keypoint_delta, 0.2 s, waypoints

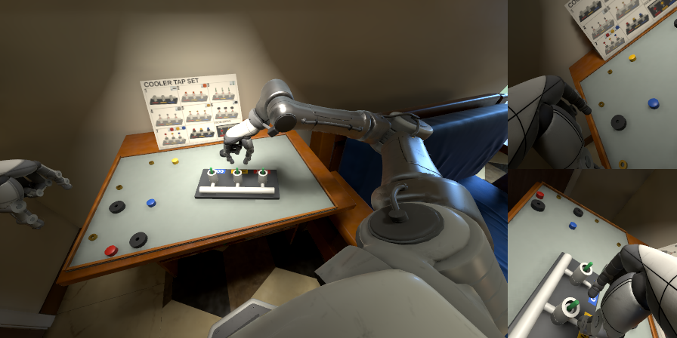R -51 381 429, 0 100 -1, -100 0 7, 16, tips 15 28 134, 17 74 136, 7 47 80, -11 43 71. L -444 316 215, 0 100 0, 24 0 -97, 57, tips 11 -2 134, 16 -103 136, 7 -47 80, -11 -44 71. Base. Camera 507, 0 70 71, 100 0 0

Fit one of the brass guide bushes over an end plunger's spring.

R519470530504499493497500506t500500500i500500500m500499500r500501500 L492546497495501517502499491t502490495i500510498m500500500r500500500 B500500500
